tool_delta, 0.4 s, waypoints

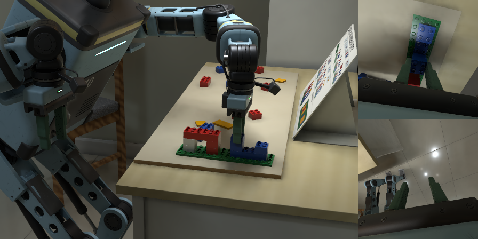R -258 466 1089, -1 100 1, -39 0 -92, 46. L 157 581 1380, 0 100 0, -28 0 -96, 30. Base. Camera 1436, 0 36 93, 100 0 0

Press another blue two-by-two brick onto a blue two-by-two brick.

R500500500 L500500498500500500517 B500500500
